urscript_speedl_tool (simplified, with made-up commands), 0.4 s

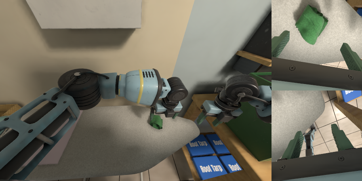R 337 390 229, -1 100 0, 99 1 -14, 60. L 144 420 279, 0 100 9, 100 0 7, 110. Base. Head 2 40. Camera 1393, 0 65 76, 100 0 0

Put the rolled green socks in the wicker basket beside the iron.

right: speedl(in_tool([0.000, 0.000, 0.000, 0.00, 0.00, 0.00]), a=5)
right: rq_move(115)
left: speedl(in_tool([0.026, -0.027, 0.073, -0.05, 0.20, 0.37]), a=5)
left: rq_move(1)
set_base([0.000, 0.000, 0.000])
set_head([0.00, 0.00])
